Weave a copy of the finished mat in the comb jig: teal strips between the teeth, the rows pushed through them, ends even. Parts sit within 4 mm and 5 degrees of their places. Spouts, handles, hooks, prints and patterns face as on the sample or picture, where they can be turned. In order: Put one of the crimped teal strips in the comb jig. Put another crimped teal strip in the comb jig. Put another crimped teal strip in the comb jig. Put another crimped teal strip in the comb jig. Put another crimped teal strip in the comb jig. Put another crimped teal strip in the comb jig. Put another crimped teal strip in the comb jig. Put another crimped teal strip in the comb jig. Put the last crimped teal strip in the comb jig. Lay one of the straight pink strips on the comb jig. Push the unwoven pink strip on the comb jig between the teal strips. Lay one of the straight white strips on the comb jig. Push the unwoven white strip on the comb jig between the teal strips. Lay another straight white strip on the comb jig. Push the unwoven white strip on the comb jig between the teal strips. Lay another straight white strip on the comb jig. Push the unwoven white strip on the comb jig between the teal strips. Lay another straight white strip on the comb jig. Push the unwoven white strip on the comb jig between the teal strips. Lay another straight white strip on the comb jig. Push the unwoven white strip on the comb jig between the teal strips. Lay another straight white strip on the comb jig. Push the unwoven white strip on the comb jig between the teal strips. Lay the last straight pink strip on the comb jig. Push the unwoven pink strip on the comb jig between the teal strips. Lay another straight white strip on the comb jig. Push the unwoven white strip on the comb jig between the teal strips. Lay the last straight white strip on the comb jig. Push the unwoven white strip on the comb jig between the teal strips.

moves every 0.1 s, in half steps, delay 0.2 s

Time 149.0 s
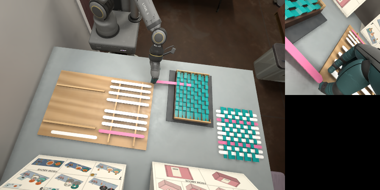C571 R522662330500600499487499401013t513522604i512557606m505537562e478575407

R516522496
R511524497
R504520499
hold
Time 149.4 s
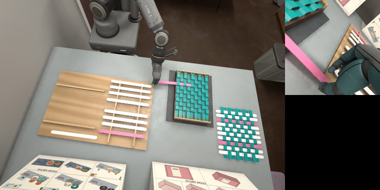C571 R525664329500600500485500401013t513522604i512557606m505537562e481576406

R498506500
hold
Rt500502500i501495499
Rt500505500i501492499
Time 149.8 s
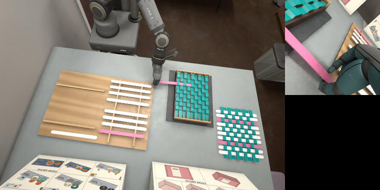C571 R526666329500600500484500401013t513522604i512557606m505537562e483577405

hold
Ri500495500
Rt500499500i500499500
Rt500499500
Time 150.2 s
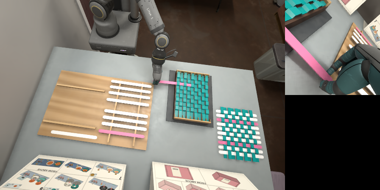C571 R525667329500600500484500401007t513525604i513551605m505537562e483577405

Rm500500499
R498492500t500502500i500499500
R498486500
R498480500
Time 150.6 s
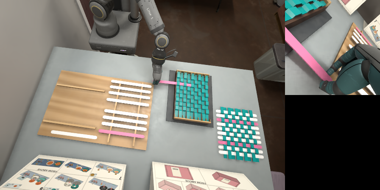C571 R525667329500600500484500401008t513524604i513551605m505537562e483577405

R498480500i500498500
R498484500t500502500
hold
hold
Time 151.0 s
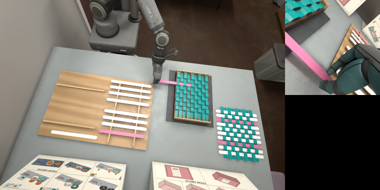C571 R525664329500600500484500401007t513525605i513551606m505537561e482577406

hold
hold
R507498498
R518498494
R533498492
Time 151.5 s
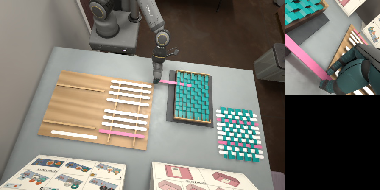C571 R525663329500600500484500401006t513525605i513550606m505537561e481576406

R548498491
R556498489
R563498489
R565498489
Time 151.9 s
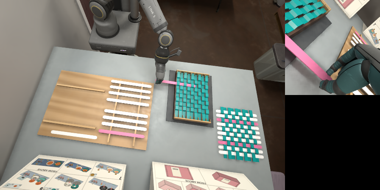C571 R530663328500600500484500401006t513525605i513550606m505537561e484578405

R566500490499500498500
R564498491
R560500490
R549498494
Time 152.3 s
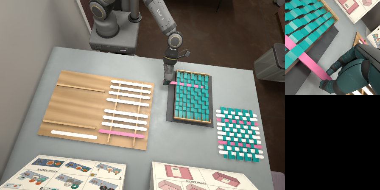C571 R540663327499600500484500401006t513525605i513550606m505537561e490583402

R534500494500500500500
R519498497
R509498498
hold
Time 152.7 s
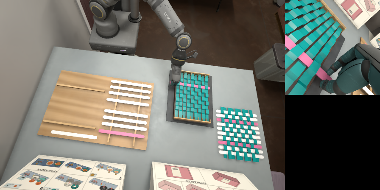C571 R548663326500600500484500401006t513525605i513550606m505537561e494587400

hold
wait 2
Rt500501500i500499500
Rt500499500i500501500
Rt500498500i500502500
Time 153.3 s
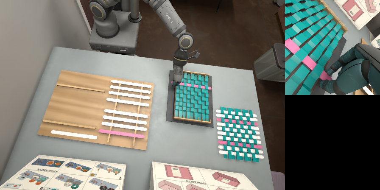C571 R550663326500600500484500401006t513525605i513550606m505537561e495588400

Rt500497500i500502500
Rt500497500i499503500
Rt500497500i499505500m500500501
Rt500500499
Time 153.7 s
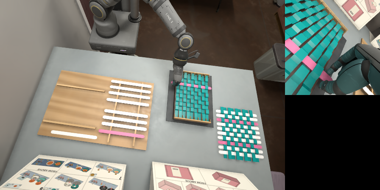C571 R550663326500600500484500401009t512523605i513552606m505537561e495588400

Ri500503499
Rt500501500
hold
R498490500
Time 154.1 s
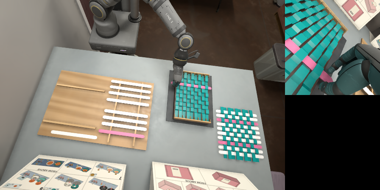C571 R550663326500600500484500401012t512522604i512556606m505537562e495588400

R498480500
R498472500
R498470500
R498476500
